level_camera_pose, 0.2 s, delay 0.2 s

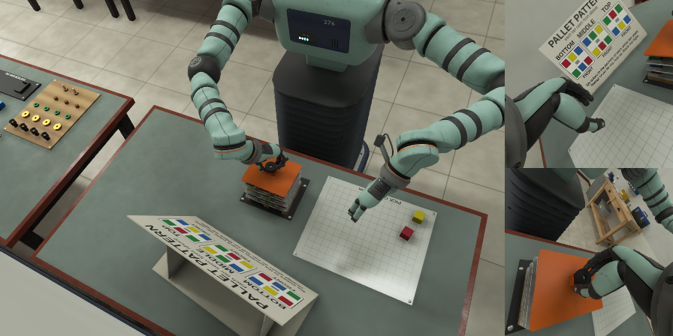R -42 864 582, 0 100 0, 92 0 38, 29, tips 14 18 104, 18 61 105, 3 59 105. L 173 833 427, -10 99 11, 72 -1 69, 38, tips 13 -14 104, 18 -65 106, 4 -65 105. Base. Camera 1008, -9 83 56, 99 11 0
R490716396500600500592500538029t500500500i500500500m500500500 L543708357490599511572499569038t500500500i500500500m500500500 B500500500

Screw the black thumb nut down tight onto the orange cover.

R489716395499600500600501497009t503529489i499481494m500492497
